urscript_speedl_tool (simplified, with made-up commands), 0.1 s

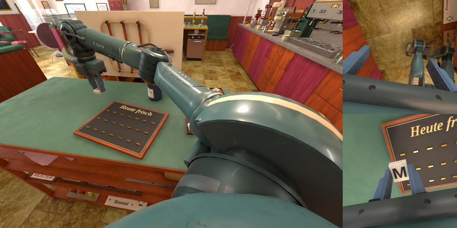R -315 274 500, 0 100 0, 93 0 -36, 30. L -430 222 -211, 0 100 0, 57 0 82, 110. Base. Head -55 40. Camera 412, 0 64 77, 100 0 0

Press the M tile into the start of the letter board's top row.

right: speedl(in_tool([-0.003, 0.011, 0.165, 0.00, 0.00, 0.00]), a=5)
right: rq_move(208)
left: speedl(in_tool([0.000, 0.000, 0.000, 0.00, 0.00, 0.00]), a=5)
left: rq_move(0)
set_base([0.000, 0.000, 0.00])
set_head([0.00, 0.00])
